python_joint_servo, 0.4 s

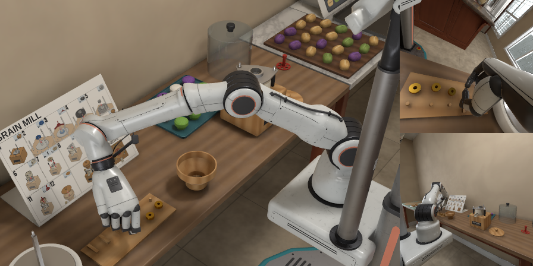R joints -44 54 58 0 105 -157, 437 516 44, 0 0 -100, -94 34 0, 0, tips 25 51 155, 26 81 157, 9 64 89, -15 60 80, -31 59 73. Torso joints 456. Base. Camera -419 1211 1275, 50 -59 -63, -76 -65 1
arm.servo_j([-0.766, 0.937, 1.016, -0.004, 1.831, -2.736])
arm.gripper.move(0.000)
arm.move_thumb(0.025, 0.051, 0.155)
arm.move_index(0.026, 0.081, 0.157)
arm.move_middle(0.009, 0.064, 0.089)
arm.move_ring(-0.015, 0.060, 0.080)
arm.move_little(-0.031, 0.059, 0.073)
torso.move(0.456)
base.move(0.000, 0.000, 0.000)

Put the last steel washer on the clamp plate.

arm.servo_j([-0.753, 0.850, 1.002, -0.072, 1.958, -2.755])
arm.move_thumb(0.025, 0.057, 0.152)
arm.move_index(0.027, 0.076, 0.154)
arm.move_ring(-0.015, 0.061, 0.080)
arm.move_little(-0.030, 0.059, 0.073)
